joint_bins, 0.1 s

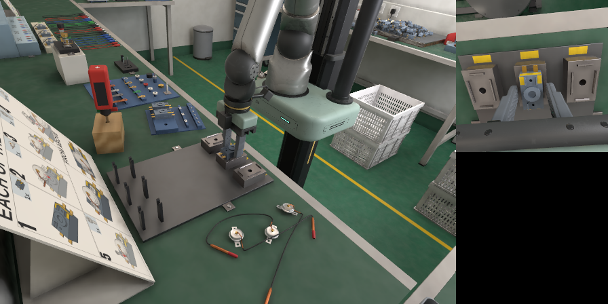R joints -35 25 -12 133 13 23 12, 375 151 55, 1 0 -100, 0 100 0, 42. Torso joints 465. Base. Camera 772 632 503, -50 -63 -60, -82 57 8

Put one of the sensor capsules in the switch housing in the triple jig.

127 126 127 128 127 130 129 97 128 128 128 128
